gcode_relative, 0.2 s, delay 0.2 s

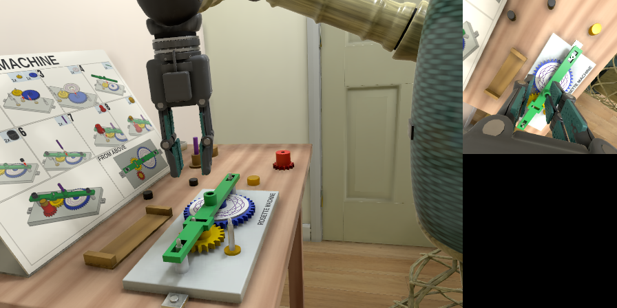R 518 273 111, 0 -1 -100, -94 -35 1, 32. Camera 271 726 268, 36 -89 -29, -93 -35 -8

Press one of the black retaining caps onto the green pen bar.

G91 G1 X27.6 Y-16.2 Z-7.3 A0.1 B0.2 C13.7 S31.5
